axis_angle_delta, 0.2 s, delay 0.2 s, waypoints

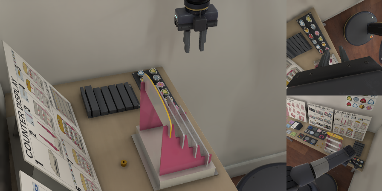R 496 -184 185, -6 2 -100, -100 0 6, 32. Base. Camera 827 705 788, -15 -75 -65, -98 18 3

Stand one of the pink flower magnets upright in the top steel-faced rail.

position: 4.9 -4.5 -7.1; rotation: -0.33 -0.31 0.89 2.7
base: 0.0 0.0 0.0
